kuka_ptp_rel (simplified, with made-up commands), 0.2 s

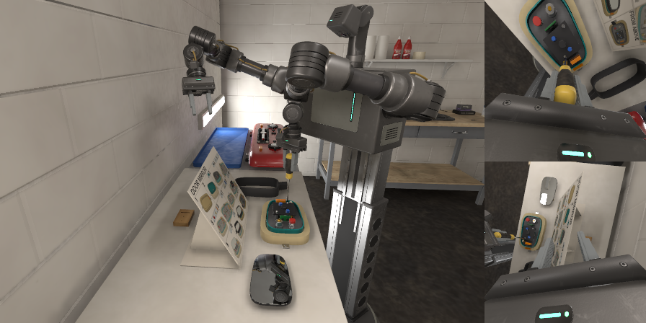R joints 118 47 -98 99 -67 31 -101, 552 -229 439, 13 51 -85, 97 -26 0, 46. L joints 108 -18 -101 122 -67 6 54, 275 -64 225, 1 0 -100, 8 -100 0, 29. Torso joints 889. Base. Camera 987 677 625, -52 -78 -35, -83 55 0

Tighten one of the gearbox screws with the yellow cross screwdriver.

R: PTP_REL {A1 -0.01, A2 0.06, A3 0.01, A4 0.09, A5 0.02, A6 -0.03, A7 0.02}
L: PTP_REL {A1 0.16, A2 0.01, A3 -0.26, A4 -0.22, A5 0.46, A6 0.32, A7 24.26}
L: GRIP(0.0)
